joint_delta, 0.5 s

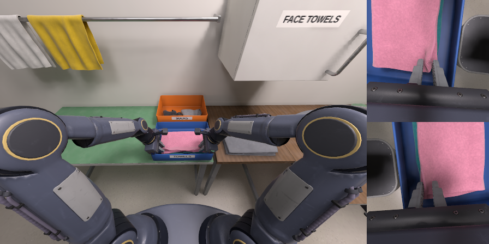R joints -31 22 -23 117 11 34 -92, 419 -95 55, 16 33 -93, 99 1 17, 17. L joints -32 21 -28 118 13 35 -96, 418 115 55, 17 -33 -93, -99 -1 -17, 17. Torso joints 387. Base. Head 0 45. Camera 53 0 623, 71 0 -71, 0 -100 0

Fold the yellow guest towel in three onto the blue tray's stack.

R475470489476473548536504 L469467486479466546544503 B500500500
